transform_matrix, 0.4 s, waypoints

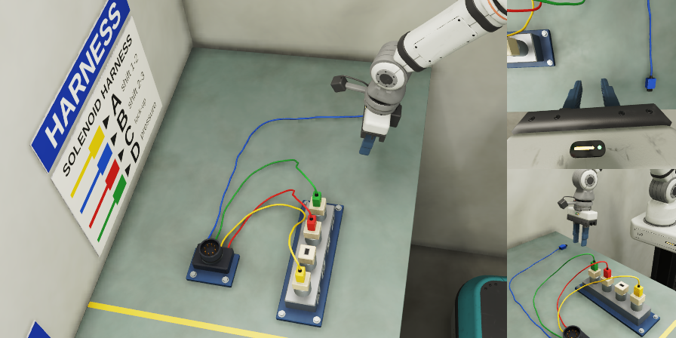R 535 -93 104, 20 2 -98, -4 -100 -2, 34. Camera 504 785 1210, 18 -57 -80, -98 -16 -12
matrix: 0.979 -0.038 0.199 0.535 -0.042 -0.999 0.016 -0.093 0.199 -0.024 -0.980 0.104; gripper: 0.034

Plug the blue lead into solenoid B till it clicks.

matrix: 0.968 -0.060 -0.244 0.510 -0.056 -0.998 0.022 -0.202 -0.245 -0.007 -0.969 0.077
